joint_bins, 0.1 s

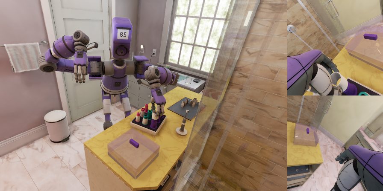R joints 158 67 -65 125 95 -110 63, 419 -251 289, 0 0 -100, 99 -14 0, 96, tips 15 -12 123, 21 106 124, 4 106 125, -13 107 122. L joints 128 34 -70 96 56 -95 65, 637 124 139, 0 0 -100, -98 -19 0, 32, tips 14 -24 124, 24 -71 125, 6 -72 125, -10 -43 55. Torso joints 218. Base. Camera 1283 -199 621, -83 31 -47, 30 95 8

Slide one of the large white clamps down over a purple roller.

128 128 128 128 128 128 128 255 128 128 128 128 128 128 128 128 128 128 128 128 127 128 128 129 127 128 129 45 128 128 128 128 128 128 128 128 128 128 128 128 128 128 128 128
